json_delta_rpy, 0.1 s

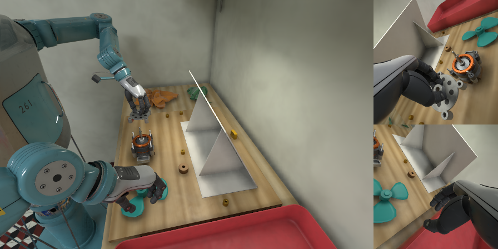R 430 -308 168, 1 0 -100, 92 39 1, 31, tips 15 24 125, 24 70 125, 7 70 126. L 417 103 153, 0 0 -100, -80 61 0, 15, tips 16 -31 125, 23 -60 125, 5 -62 126. Base. Camera 482 -544 547, 16 79 -60, 98 -20 1

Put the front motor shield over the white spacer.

{"left": {"position": {"x": 0.1, "y": -19.8, "z": 10.9}, "rotation": {"roll": 0.0, "pitch": 0.0, "yaw": 2.8}, "grip": 0.00}}
